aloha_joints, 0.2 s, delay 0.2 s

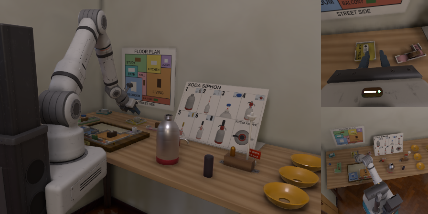R joints -5 37 113 -131 26 -29, 705 -13 85, 72 -26 -64, -34 -94 0, 30. Torso joints 428. Base. Camera -633 -532 422, 94 26 -21, 27 -96 2
[-0.093, 0.652, 1.979, -2.294, 0.455, -0.501, 0.27, 0.428, 0.000, 0.000, 0.000]

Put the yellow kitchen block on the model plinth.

[-0.116, 0.768, 1.786, -2.142, 0.415, -0.656, 0.27, 0.428, 0.000, 0.000, 0.000]
